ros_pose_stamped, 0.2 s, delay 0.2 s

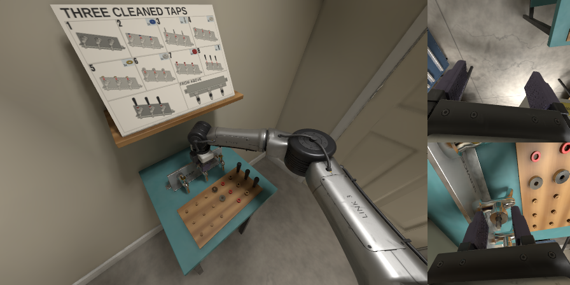R 618 -105 920, 0 0 -100, -96 -28 0, 39. L 356 353 1175, 0 0 -100, 0 -100 0, 94. Base. Head -19 44. Camera 238 -27 1424, 68 -23 -69, -32 -95 0
right_pose: {position: {x: 0.6179, y: -0.1053, z: 0.9201}, orientation: {x: -0.800, y: 0.599, z: 0.000, w: 0.002}}
right_gripper: {position: 0.0390}
left_pose: {position: {x: 0.3565, y: 0.3531, z: 1.1749}, orientation: {x: -1.000, y: -0.001, z: 0.000, w: 0.000}}
left_gripper: {position: 0.0940}
base: {forward: 0.0000, left: 0.0000, turn_left: 0.000}
head: {pan: -0.329, tilt: 0.767}

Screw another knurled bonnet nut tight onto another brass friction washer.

right_pose: {position: {x: 0.6171, y: -0.1057, z: 0.9279}, orientation: {x: -0.951, y: 0.310, z: 0.001, w: 0.002}}
base: {forward: 0.0000, left: 0.0001, turn_left: 0.000}
